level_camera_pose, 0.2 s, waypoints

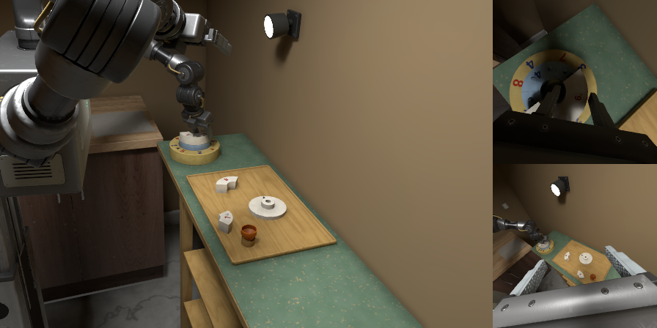R -82 214 940, 40 50 77, 90 -7 -42, 110. L -125 699 1576, 22 89 39, 87 0 -49, 53. Base. Camera 797, 3 46 89, 100 -6 0
R480553485540550577590493458110 L469675644522589539587500451053 B500500500

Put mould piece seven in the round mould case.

R479553485 L469670644522589539587500451053
